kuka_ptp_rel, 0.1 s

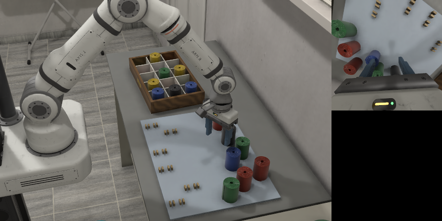R joints 10 37 103 0 39 -41, 592 -89 901, 0 0 -100, -52 85 0, 67. Torso joints 521. Base. Camera 178 -1071 1804, 19 78 -60, 97 -24 -1

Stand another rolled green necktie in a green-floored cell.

PTP_REL {A1 2.34, A2 0.40, A3 -0.78, A4 -0.47, A5 0.25, A6 -2.25}
